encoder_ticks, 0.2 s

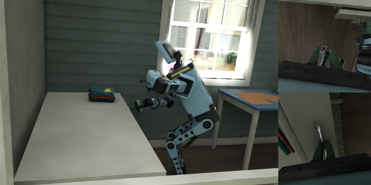R joints 53 2 -55 96 -24 -50 134, 551 90 709, 84 38 -38, -35 -16 -92, 10. L joints 137 67 -87 140 101 -97 -90, 355 269 912, 6 4 -100, 28 -96 -3, 30. Torso joints 310. Base. Camera 61 2409 1514, 17 -95 -26, -98 -19 8
2649,2074,1423,3145,1776,1478,3572,10,3607,2810,1055,3646,3199,944,1023,30,310,0,0,2048

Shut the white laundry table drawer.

2665,2057,1432,3107,1780,1493,3575,0,3606,2810,1054,3643,3198,945,1021,30,310,0,0,2048
